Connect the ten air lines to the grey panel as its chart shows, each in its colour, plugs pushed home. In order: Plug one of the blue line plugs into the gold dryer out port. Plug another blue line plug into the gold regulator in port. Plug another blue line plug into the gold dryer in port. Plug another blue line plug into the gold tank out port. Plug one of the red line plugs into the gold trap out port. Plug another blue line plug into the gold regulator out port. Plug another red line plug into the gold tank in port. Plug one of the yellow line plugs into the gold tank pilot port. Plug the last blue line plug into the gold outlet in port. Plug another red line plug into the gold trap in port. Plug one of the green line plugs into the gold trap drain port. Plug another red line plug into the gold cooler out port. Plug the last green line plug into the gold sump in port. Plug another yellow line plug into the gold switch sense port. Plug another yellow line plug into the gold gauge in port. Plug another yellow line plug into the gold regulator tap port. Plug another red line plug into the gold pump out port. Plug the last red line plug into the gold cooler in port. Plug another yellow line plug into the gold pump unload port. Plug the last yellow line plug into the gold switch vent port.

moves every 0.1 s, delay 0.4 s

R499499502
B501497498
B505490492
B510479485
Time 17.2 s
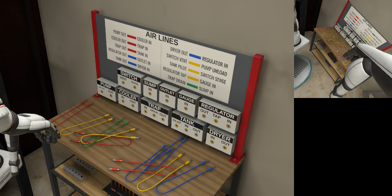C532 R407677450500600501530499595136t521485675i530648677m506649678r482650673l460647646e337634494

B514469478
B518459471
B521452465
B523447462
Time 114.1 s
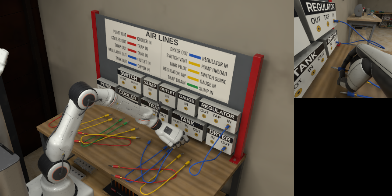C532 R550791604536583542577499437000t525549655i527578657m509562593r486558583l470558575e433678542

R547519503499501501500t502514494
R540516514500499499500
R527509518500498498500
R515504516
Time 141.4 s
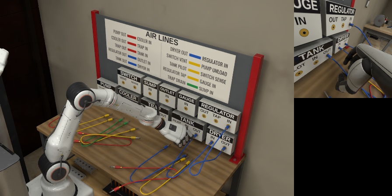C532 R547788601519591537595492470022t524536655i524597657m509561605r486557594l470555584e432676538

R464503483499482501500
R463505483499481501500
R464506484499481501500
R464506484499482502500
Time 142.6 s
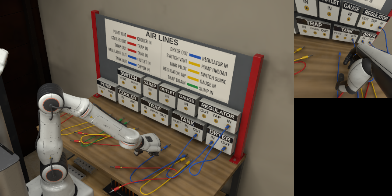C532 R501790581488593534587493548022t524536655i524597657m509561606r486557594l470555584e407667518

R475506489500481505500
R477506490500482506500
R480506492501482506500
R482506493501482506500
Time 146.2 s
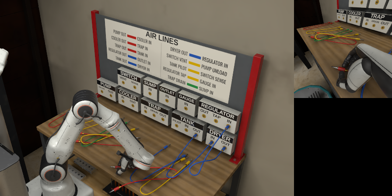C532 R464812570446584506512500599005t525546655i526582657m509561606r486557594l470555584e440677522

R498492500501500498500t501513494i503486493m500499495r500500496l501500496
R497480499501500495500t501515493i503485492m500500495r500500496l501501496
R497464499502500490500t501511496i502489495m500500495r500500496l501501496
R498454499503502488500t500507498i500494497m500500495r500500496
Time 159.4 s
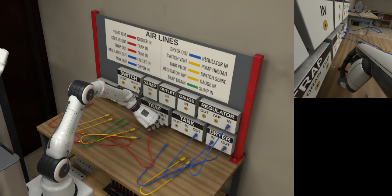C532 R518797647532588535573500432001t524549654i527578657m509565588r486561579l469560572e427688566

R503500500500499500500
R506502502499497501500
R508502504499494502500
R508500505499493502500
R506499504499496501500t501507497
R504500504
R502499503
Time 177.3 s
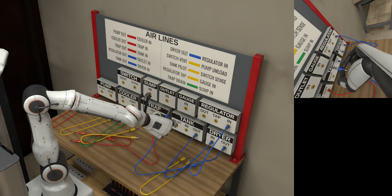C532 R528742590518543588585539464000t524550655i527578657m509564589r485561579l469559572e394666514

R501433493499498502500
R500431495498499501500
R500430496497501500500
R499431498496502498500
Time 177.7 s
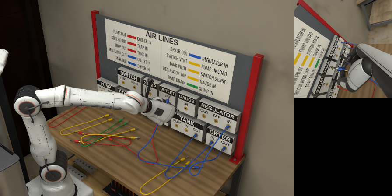C532 R527710582513536592585545471000t524550655i526578657m509564589r485561579l469559572e387667513

R499431499496504496500
R499431498496505494500
R498431497497506493500
R498432497497508493500
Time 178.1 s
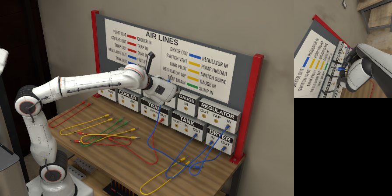C532 R527681579514540591584545468000t524550655i526578657m509564589r485561579l469559572e387667513

R496434492497510492500
R495437486498512492500
R495455479499512494500
R496477475499511497500
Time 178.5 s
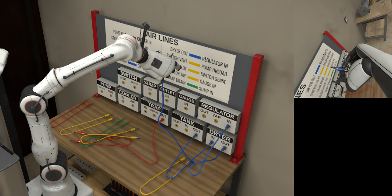C532 R527652577525544586583535458000t524550655i526578657m509564589r485561579l469559572e392666514

R498492482499507499500
hold
R500501500
Rt501512495i502489494
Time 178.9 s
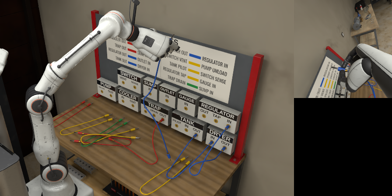C532 R526630569544545578577526442000t524550655i526578657m509564589r485561579l469559572e397666515

Rt501507497i501493497m500501499r500501499
Ri501494497
Rr500501500
Rt501507497
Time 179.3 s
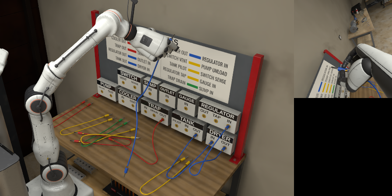C532 R526629566547545576575525438000t524550655i526578657m509564589r485561579l469559572e396666515

hold
hold
hold
hold
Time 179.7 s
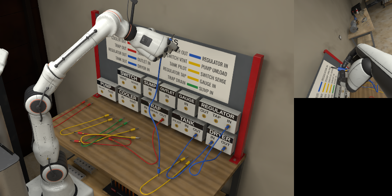C532 R526629566547545576575525439001t524550655i526579657m509565588r486561579l469559572e396666514

hold
hold
hold
hold
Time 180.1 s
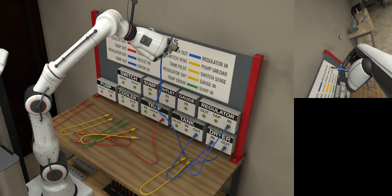C532 R526629566547545576575525439001t524550655i526579657m509565588r486561579l469559572e396666515

hold
R491502502500499501500
R480504504500498501500
R466506506500497501500i502492496m500499501
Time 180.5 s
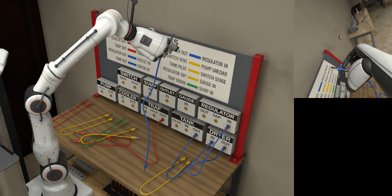C532 R526629566547545576575525439001t524550655i526579657m509565588r486561579l469559572e396666515

R457509508499495501500t501509496i502490495
R451512509498494500500t501510495i502489494
R449516511498494500500t502512495i502488493
R449523513497493501500t502513494i503487492
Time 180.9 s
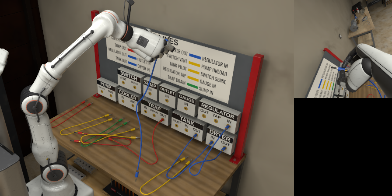C532 R522630567546545577575526440001t524550655i526579657m509565588r486561579l469559572e392666513

R457530515496492501500t502515493i503486491
R486540516495495504500
R518548515493500506500i502485492
R542548513491503507500
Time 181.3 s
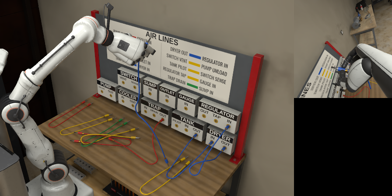C532 R498637572539546580581525446000t524550655i526578657m509564589r486561579l469559572e375670505

R551542509491505505500t502514494i502487494
R553538506492506504500t502515493i502486492
R552537505493507503500t502516493
R552538504492507501500
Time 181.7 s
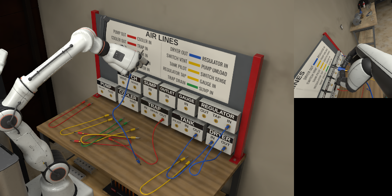C532 R496655578534554577581524447000t524550655i527578656m509564589r486561579l469559572e369672497

R551540504492506500500
R549541505492505500500
R547543504492505500500
R544547505492505501500
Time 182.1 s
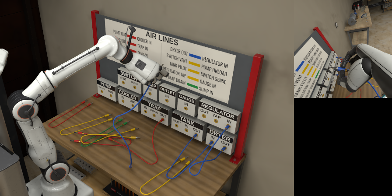C532 R519673581537565566575522437000t525550655i529578657m509564589r486561579l469559572e383668507

R540551505492504501500
R534554506492502501500
R529556507492501501500
R525558508492500502500
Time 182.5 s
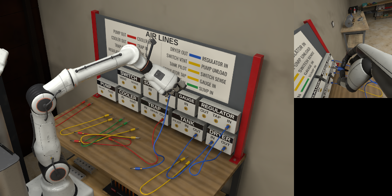C532 R540692582539574555570514431000t525550655i530578657m509564589r486561579l469559572e398666516

R521559510492500502500t503516492
R518558512493499502500
R516555514494498503500
R515551516494498502500
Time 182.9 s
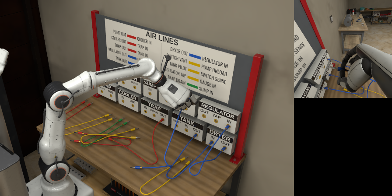C532 R554717585538581545569508428000t525550655i530578657m509564589r486561579l469559572e413668524

R516545520495497501500
R518536525497497500500
R520526526499498499500
R517516522500498499500
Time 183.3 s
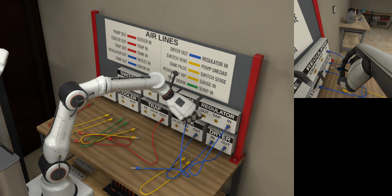C532 R562743590532587537570504429000t525550655i530578657m509564589r486561579l469559572e426672532

R513507517
R507500509
Rt504514493i499487493
Rt504513494i499488494
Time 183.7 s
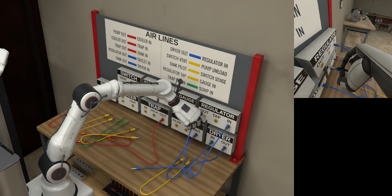C532 R570759600530589534573501432000t525550655i530578657m509564589r486561579l469559572e438680541

R499498499501500499500t503508496i499493497m500501499r500500499
Ri500494497
R499499499500500499500
Rt501508497
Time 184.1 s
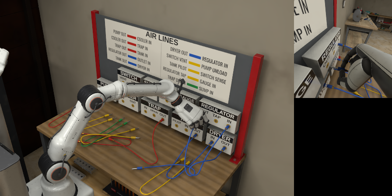C532 R573760604530589534573501432000t526550655i528578657m509564589r486561579l469559572e442683544

hold
hold
hold
R501498504499498501500
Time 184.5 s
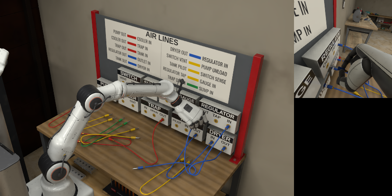C532 R573760603531589535574501432000t527550655i526579658m509565588r486561579l469559572e441683544

R504496508499495501500
R505497508
R504498505500499500500t500508497i502492496m500499501
R502499503t500507497
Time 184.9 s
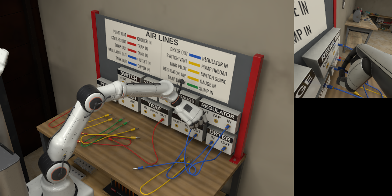C532 R573760604531589535574501433000t527550655i526579658m509565588r486561579l469559572e441683544

R500499501
hold
Rt500507497
hold
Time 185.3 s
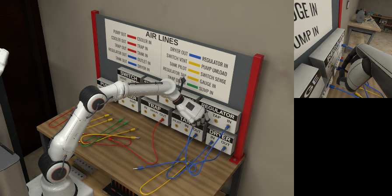C532 R575759607528589535577501436000t527550655i526579658m509564589r486561579l469559572e443685545

hold
R500498502
R502498504
R503499505
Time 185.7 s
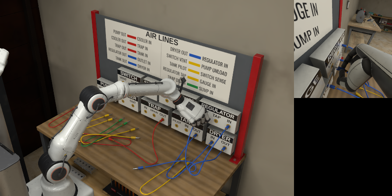C532 R575759607528589535576501436000t527550655i527579658m509564589r486561579l469559572e444685546

R504499505t500508496i501490494
Rt500510496i501489493
R501500502t501511496i502488493
Rt502513495i503487493
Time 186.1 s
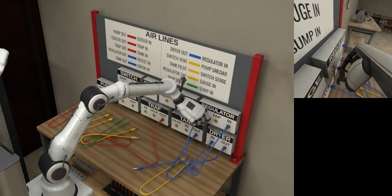C532 R576759608528589535576501436000t526550655i527579658m509564589r486561579l469559572e444686546

Rt502514494i503485492
Rt502515493i503485491
hold
Rt502517492i504482490
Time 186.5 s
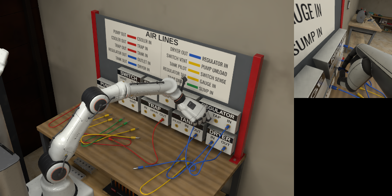C532 R577759609528589535576501435000t525550654i526578657m509564589r486561579l469559572e445687547

Rt502519491i504481488
Ri504480488
R501499502
R502498505
R503498507
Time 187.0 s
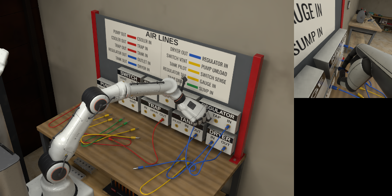C532 R577759609529589535576501436000t525551654i526578657m509564589r486561579l469559572e445687547

R503499507
R504499508
R505498509
R506499511
